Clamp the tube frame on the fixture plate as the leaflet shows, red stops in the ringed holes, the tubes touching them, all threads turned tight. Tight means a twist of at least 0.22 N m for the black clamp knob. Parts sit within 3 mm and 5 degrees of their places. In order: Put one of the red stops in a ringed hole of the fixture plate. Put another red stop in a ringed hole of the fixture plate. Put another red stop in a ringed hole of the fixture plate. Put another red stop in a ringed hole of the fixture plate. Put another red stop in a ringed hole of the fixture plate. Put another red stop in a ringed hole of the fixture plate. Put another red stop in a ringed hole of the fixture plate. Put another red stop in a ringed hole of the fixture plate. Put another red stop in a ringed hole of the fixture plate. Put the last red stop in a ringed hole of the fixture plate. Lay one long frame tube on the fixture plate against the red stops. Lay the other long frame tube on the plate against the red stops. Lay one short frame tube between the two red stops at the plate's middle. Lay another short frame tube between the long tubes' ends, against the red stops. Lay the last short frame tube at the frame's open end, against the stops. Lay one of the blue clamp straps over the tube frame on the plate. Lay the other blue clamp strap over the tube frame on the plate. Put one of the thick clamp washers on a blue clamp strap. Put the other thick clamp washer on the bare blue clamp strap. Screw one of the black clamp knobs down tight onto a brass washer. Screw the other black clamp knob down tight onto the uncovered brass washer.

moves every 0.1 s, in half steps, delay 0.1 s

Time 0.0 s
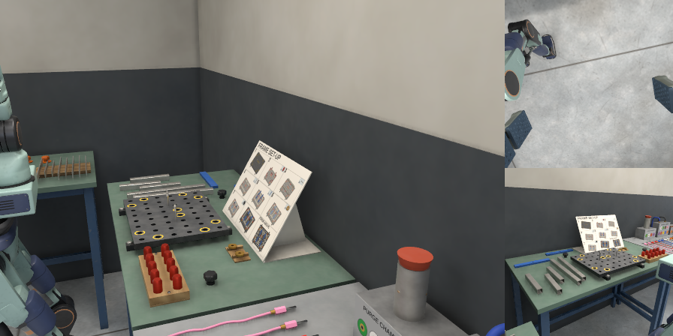C517 R341577470500600500539500408138e323482552

hold
R510504507
R524512519500500500460
R542520536500504500460
R560528549500514500460
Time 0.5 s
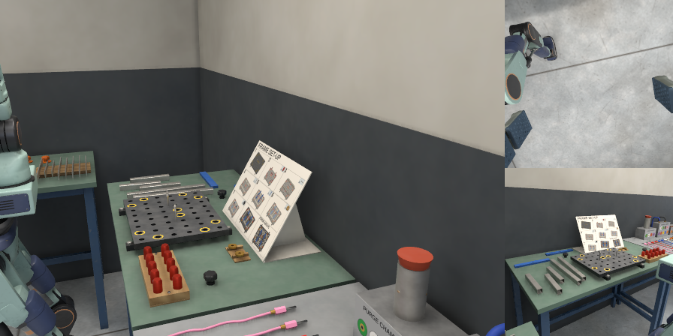C517 R343578471500600500539500408138e324481553

R572532558500520500460
R576536562500524500460
R578536563500528500460
R579536564501528498460
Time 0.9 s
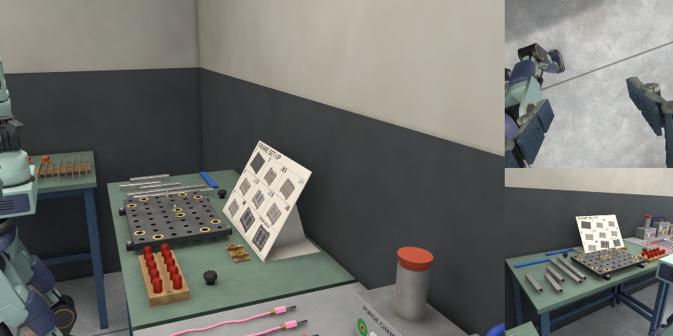C517 R360586485499600500523500403085e326480557

R581538565501528498460
R580538567501528498471
R579538566501528498500
R579538566501528498500
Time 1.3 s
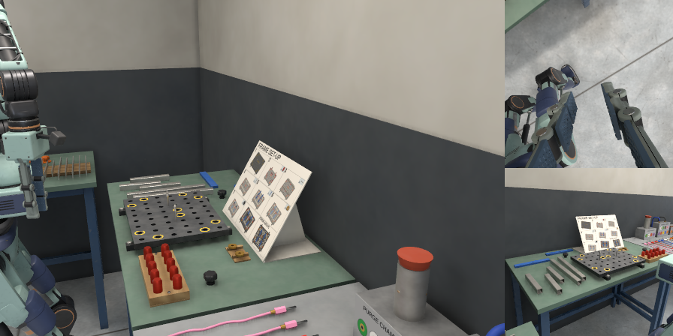C517 R378594500500600500501500400034e330481559

R579538564500528500500
R581536565501528498500
R581536565501528498500
R578536563501528498500
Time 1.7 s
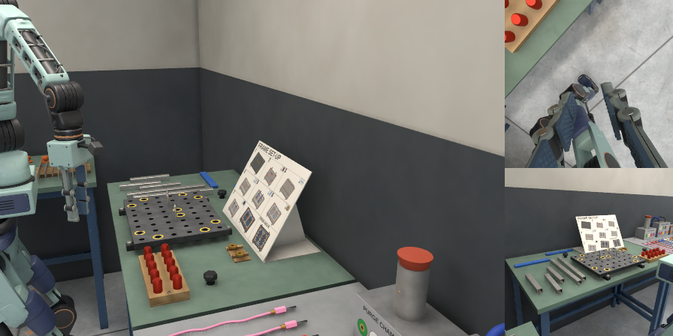C517 R395603514500600500480500402034e337482558

R579538566501528498500e549518492
R580538567500528500500e553520494
R579540564501520498500
R579540564501510498500
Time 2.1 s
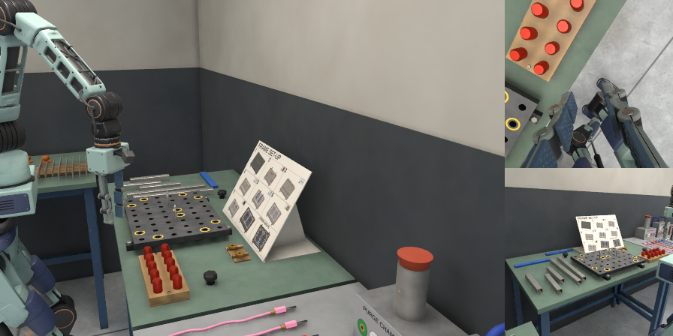C517 R413611528499600500461499408034e349486557

R578540563
R576542562
R566542555
R554538544
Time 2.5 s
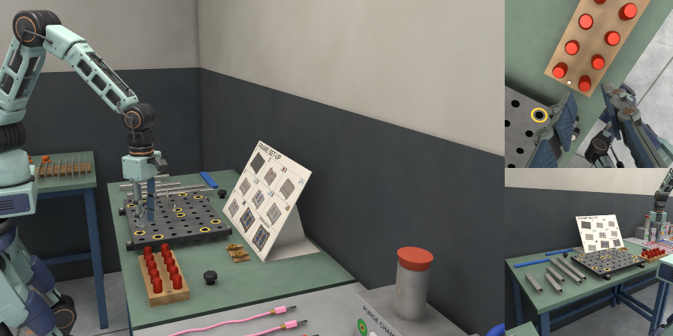C517 R428619540499600500458500409034e363493558

R538532531
R522528518
R511518508
R504508502
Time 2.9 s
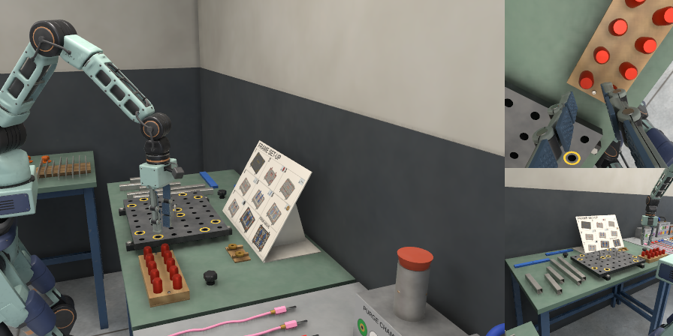C517 R437627548499600500458500409034e372499560

hold
hold
R500502500
R500518500
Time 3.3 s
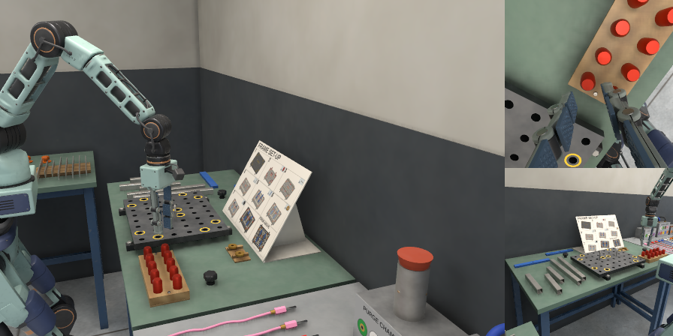C517 R438628548500600500458500409034e373500560

R499536502
R499548502
R500550500
R500544500
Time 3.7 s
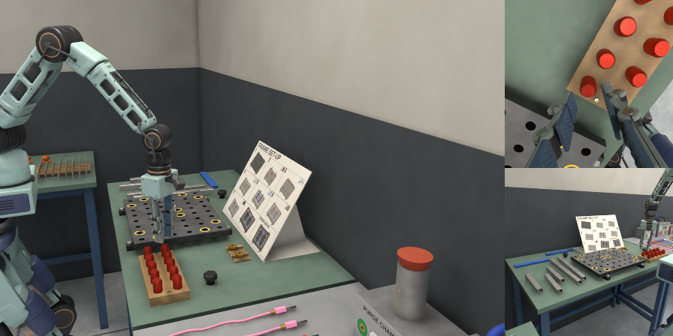C517 R437635548500600500458500409034e376503559

R500534500
R500524500498500499500
R500516500
R499512502
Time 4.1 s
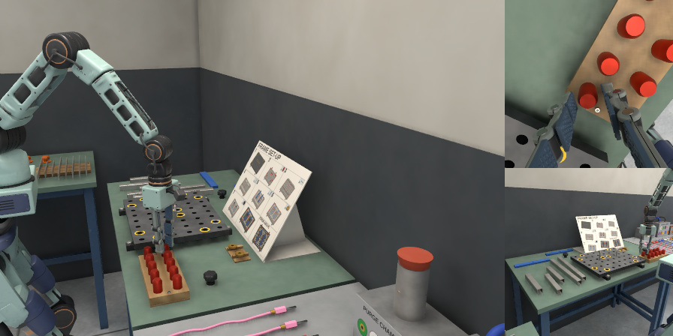C517 R437642548500600500458500409034e380507559

R500508500
R500504500
hold
R500500500500500500466
hold
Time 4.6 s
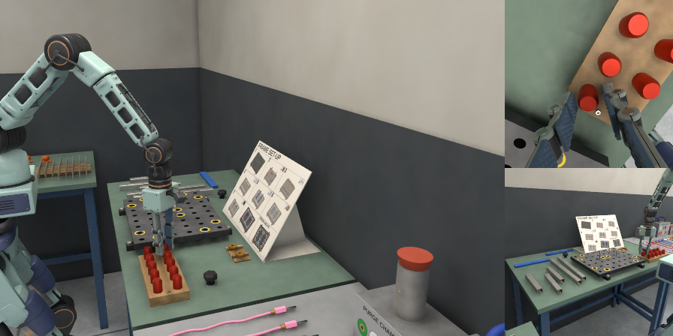C517 R437645549500600500458500409034e381508559

hold
hold
hold
hold
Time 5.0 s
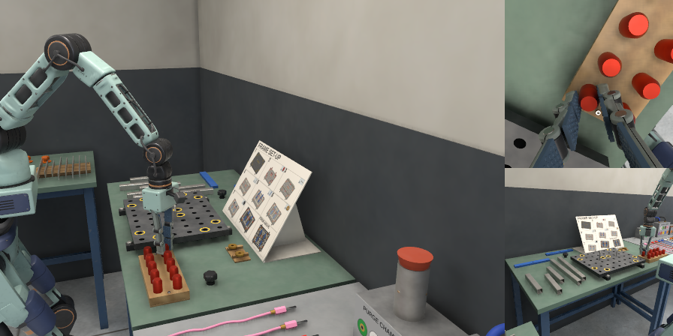C517 R437645549500600500458500409023e381508559

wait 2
R500480500
R500458500
R501436507
R503422515
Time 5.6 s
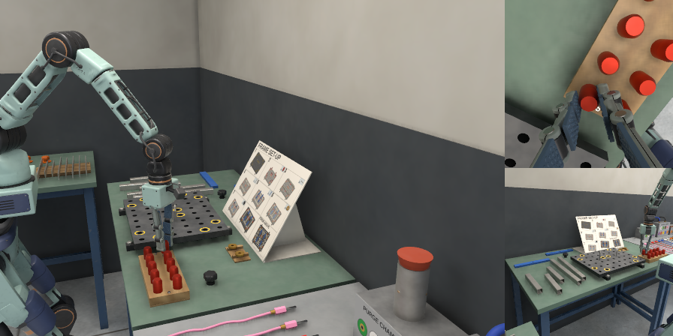C517 R437640548500600500458500409023e379506560

R509422539
R514430564
R516450585e485484533
R515470596
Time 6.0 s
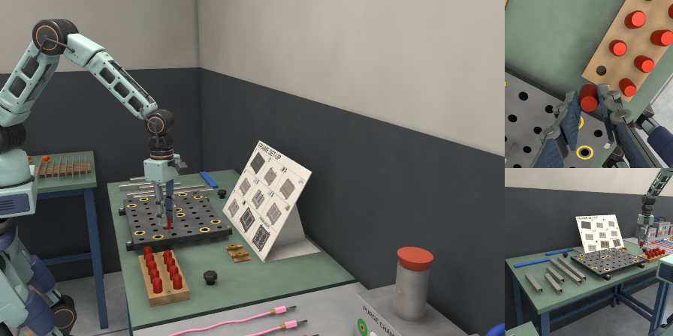C517 R439624557500600499458500409023e372498565

R515484600
R513494604
R509502604
R507506603
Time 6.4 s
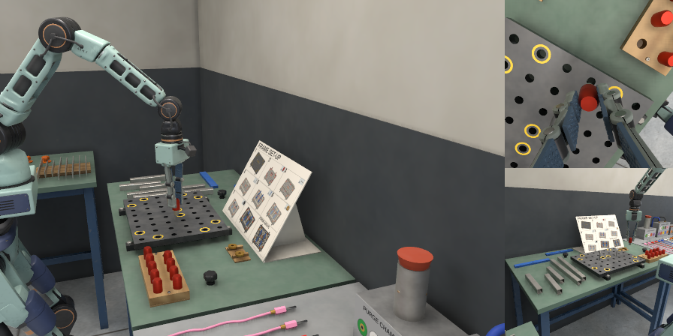C517 R443619578500600499458499409023e372498574

R505508604
R500510604
R498510603
R495510601
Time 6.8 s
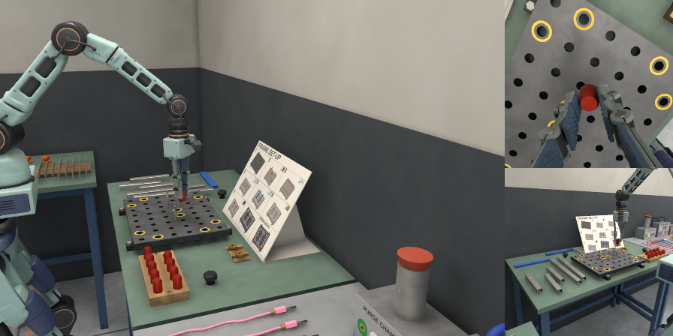C517 R444621602500600499458499409023e375500585

R492508602
R489510603
R486510601
R483512602
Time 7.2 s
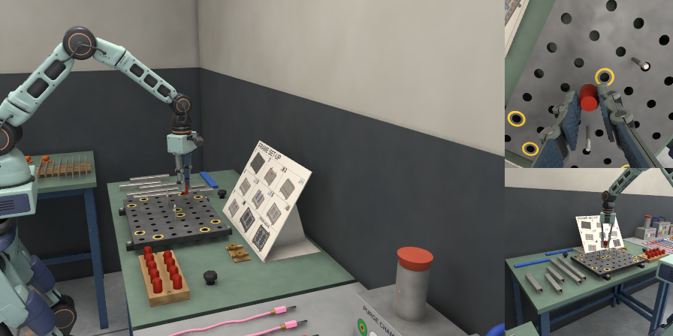C517 R442624624500600499458499409023e376504596

R482510599
R478512599
R474514597
R473518594
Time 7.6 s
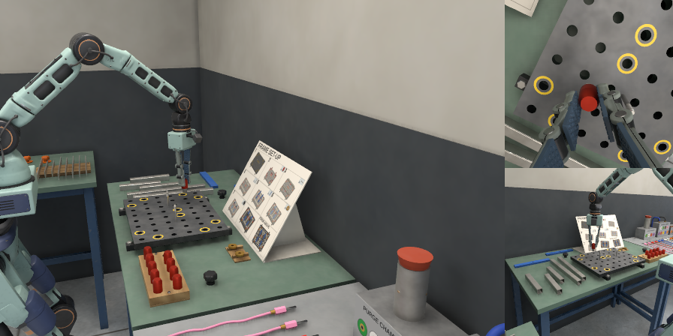C517 R438626646500600499458499409023e376509607

R478518577e502524535
R482518561
R488518536
R492518525
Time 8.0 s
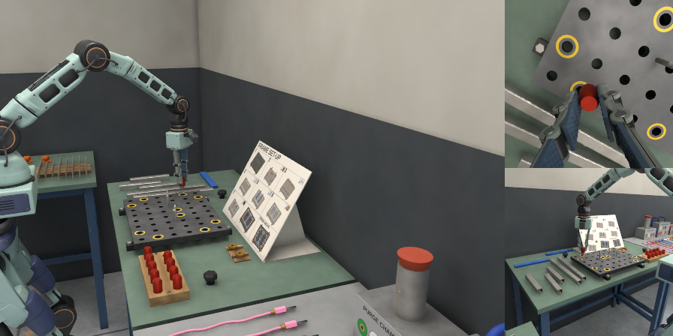C517 R433630664500600499458499409023e376514616

R497510510
R499502502
hold
hold
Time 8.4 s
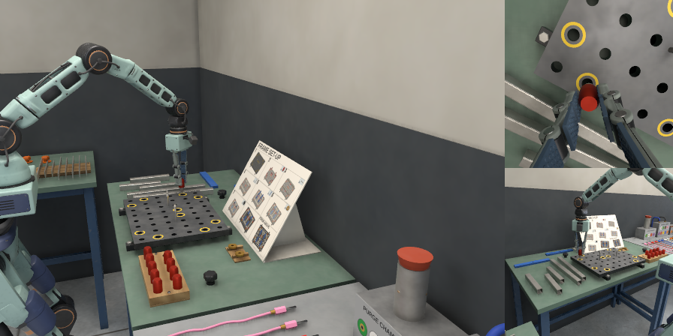C517 R432633667500600499458499409023e377516618

R502508501
R504518500
R504520500
R502518501
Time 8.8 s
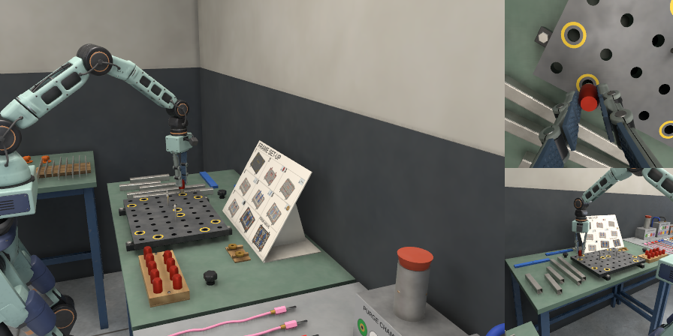C517 R433635667500600499458499409023e377517619

R500516500
R500518500
R500516500
R500512500
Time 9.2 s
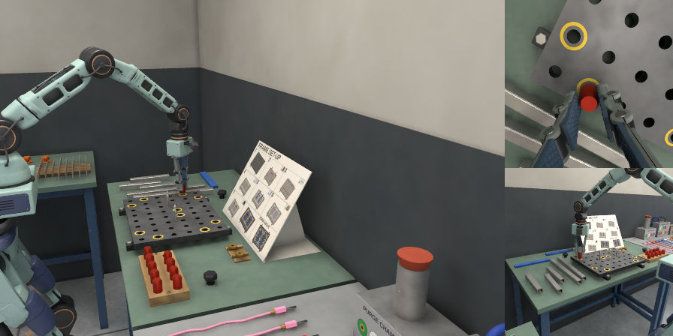C517 R433639667500600499458499409023e379519620

R500506500
hold
hold
R500500500500500500511
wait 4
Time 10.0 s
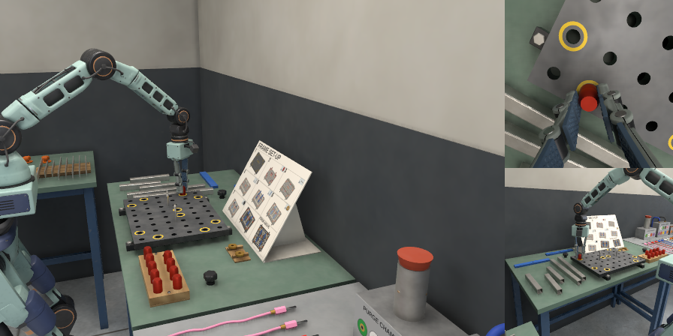C517 R433641667500600499458499409023e379520620

hold
hold
hold
R500490500
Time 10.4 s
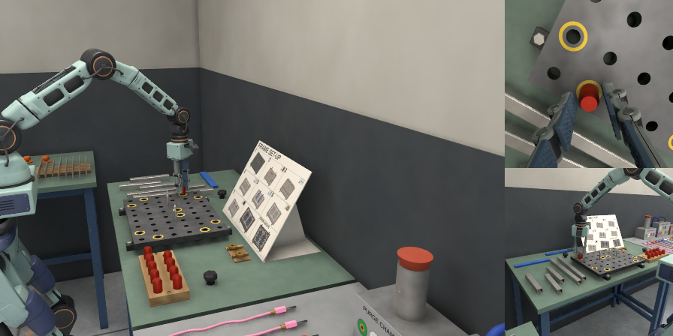C517 R433641667500600499458499409034e379520620

R500472500
R499450493
R496432482
R493432461
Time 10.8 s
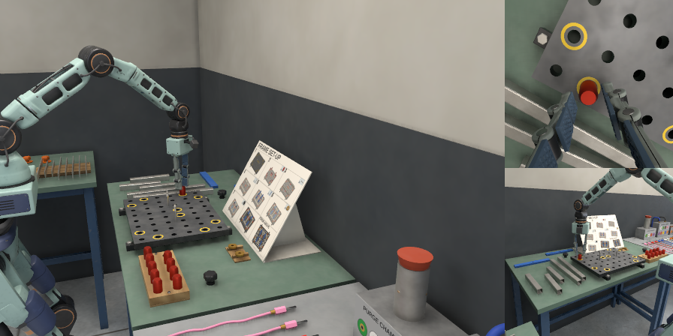C517 R433635667500600499458499409034e377517619

R489446431
R488466410
R486482400
R487494399
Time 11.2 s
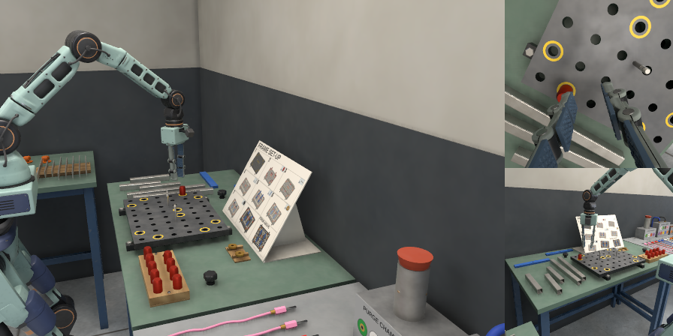C517 R431623653500600500458500409034e372505609

R490500398
R491504396
R491508396
R491510396
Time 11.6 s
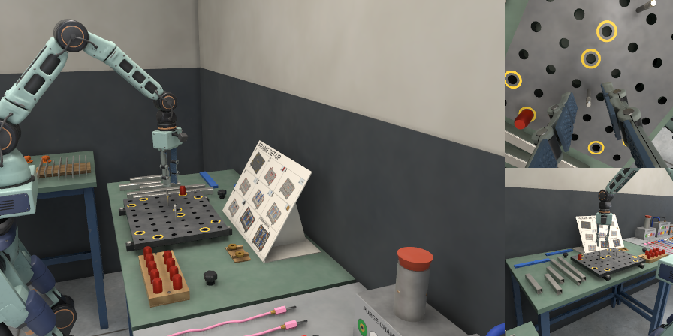C517 R428623630500600500458500409034e368497598

R493510397
R495510398e496488451
R495510398
R496510399
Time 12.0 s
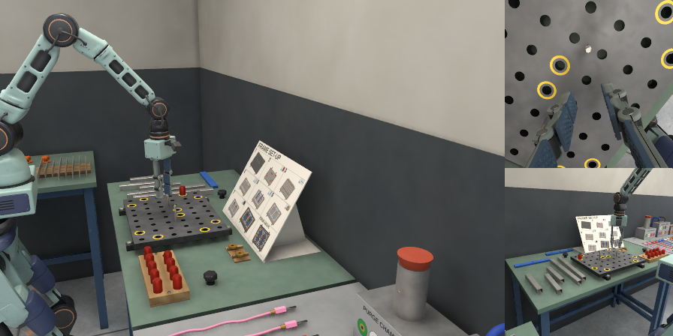C517 R426625607500600500458500409034e366494587

R499508398
R499510398
R500510396
R500512396
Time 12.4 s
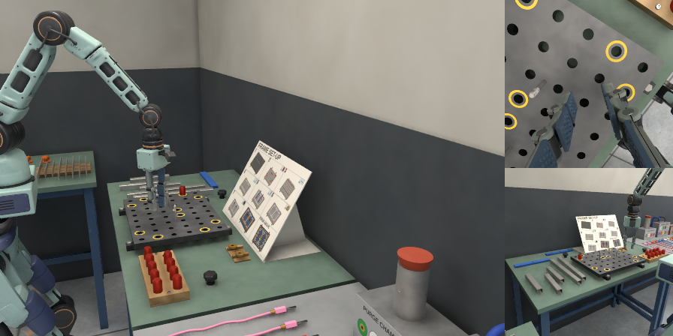C517 R425627585500600500458500409034e366493577

R502512397
R503514398
R504516401
R504520410
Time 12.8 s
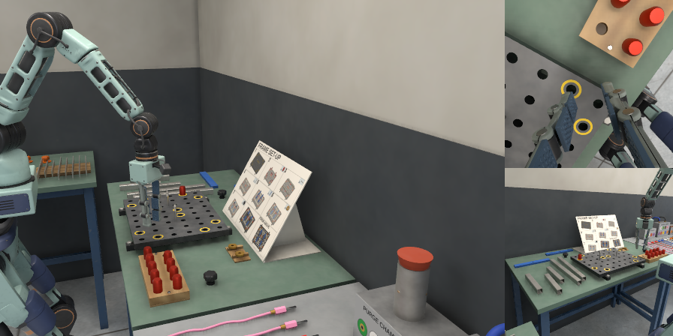C517 R426630562500600500458500409034e367494567

R505520426
R502520449
R502518470
R501514485
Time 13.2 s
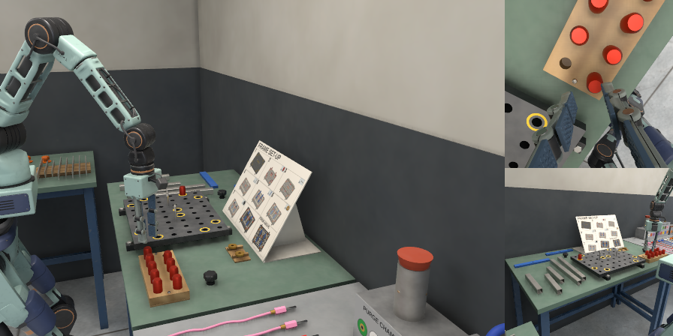C517 R426634546500600500458500409034e370498559

R501506494
R499502497
hold
hold
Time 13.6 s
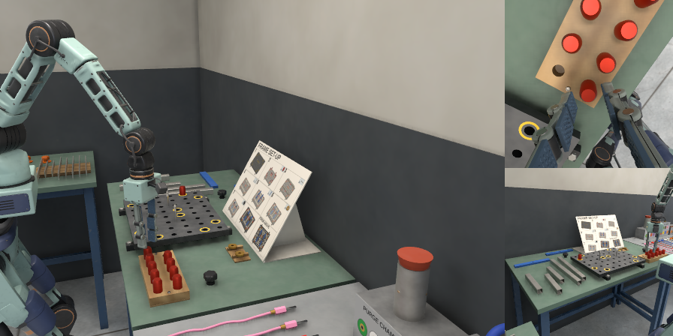C517 R426636543500600500458500409034e371499558

R499514502
R498528504
R498530504
R499524502
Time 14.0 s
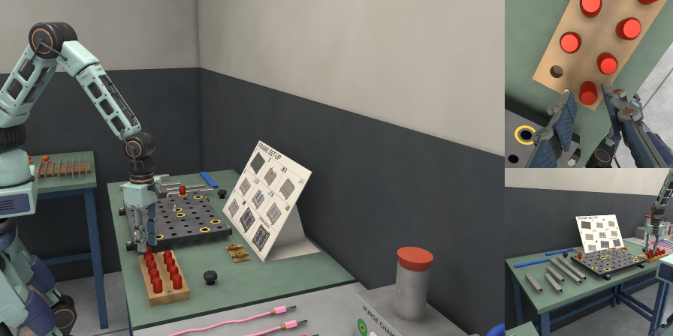C517 R426640544500600500458500409034e373501558

R497518501
R499514502
R499510502
R500508500
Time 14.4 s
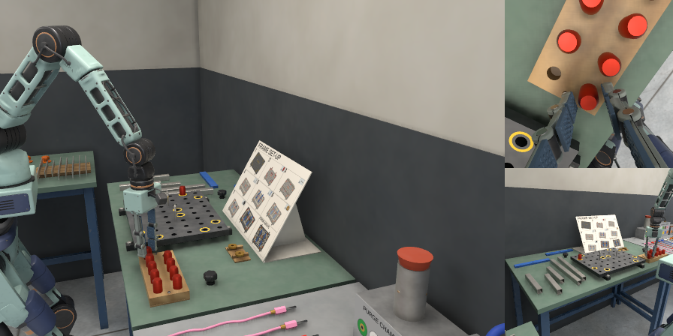C517 R426644544500600500458500409034e375503557

hold
hold
R500500500500500500466
hold
hold
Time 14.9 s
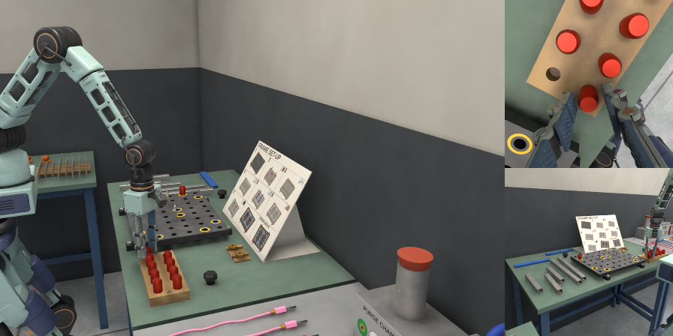C517 R426645544500600500458500409034e376504557

hold
hold
hold
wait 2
R500480500
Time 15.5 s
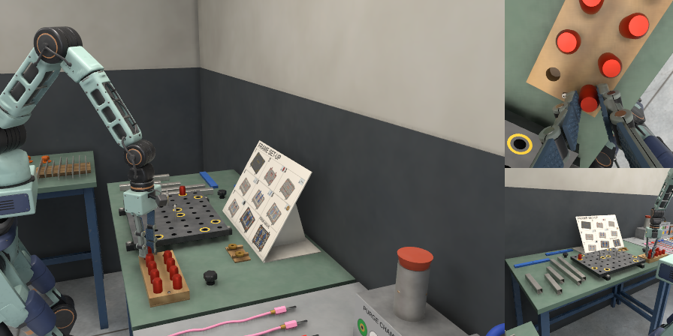C517 R426645544500600500458500409023e376504557

R499458502
R498436508e461466505
R495424518
R487442547
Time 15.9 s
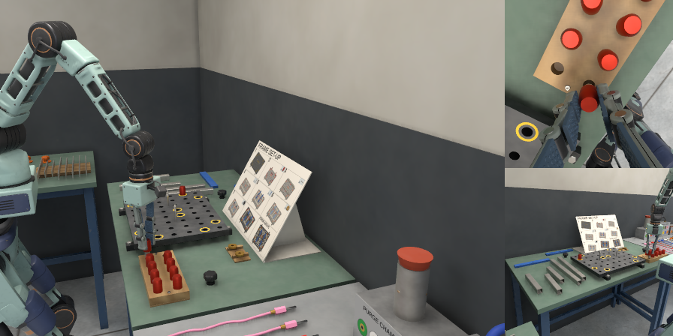C517 R426636545500600499458500409023e371499558

R481468580
R476490598
R474498602
R472502601
